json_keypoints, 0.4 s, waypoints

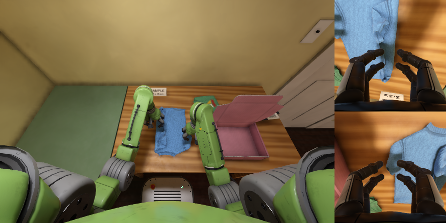R 372 -138 68, 0 0 -100, 0 100 0, 29, tips 18 -23 146, 18 22 147, -18 23 147, -18 -23 147. L 442 66 90, 0 -13 -99, 0 99 -13, 27, tips 18 22 147, 18 -21 146, -18 -21 146, -18 21 146. Base. Head 0 57. Camera 102 0 749, 54 0 -84, 0 -100 0
{"right": {"points": [372.1, -138.0, 188.2, 372.3, -162.9, 68.2, 372.3, -113.8, 68.1], "thumb": [18.3, -22.8, 146.4], "index": [18.4, 22.4, 146.7], "middle": [-18.4, 23.0, 146.6], "ring": [-18.4, -23.2, 146.9]}, "left": {"points": [442.2, 81.5, 208.9, 441.6, 89.9, 86.9, 441.7, 43.0, 92.8], "thumb": [18.1, 21.9, 146.5], "index": [18.4, -21.5, 146.5], "middle": [-18.4, -21.3, 146.3], "ring": [-18.4, 21.2, 146.2]}, "base": [0.0, 0.0, 0.000], "head": [0.000, 0.998]}

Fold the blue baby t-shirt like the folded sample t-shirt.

{"right": {"points": [371.6, -138.3, 188.2, 371.8, -163.2, 68.3, 371.8, -114.0, 68.2], "thumb": [18.3, -22.9, 147.2], "index": [18.4, 22.8, 146.7], "middle": [-18.4, 22.7, 146.7], "ring": [-18.4, -22.5, 147.1]}, "left": {"points": [543.8, -51.8, 191.8, 544.0, -31.5, 71.0, 544.0, -80.6, 72.7], "thumb": [18.1, 22.6, 146.8], "index": [18.4, -22.7, 146.9], "middle": [-18.4, -22.9, 146.7], "ring": [-18.4, 22.8, 146.6]}, "head": [0.002, 0.998]}
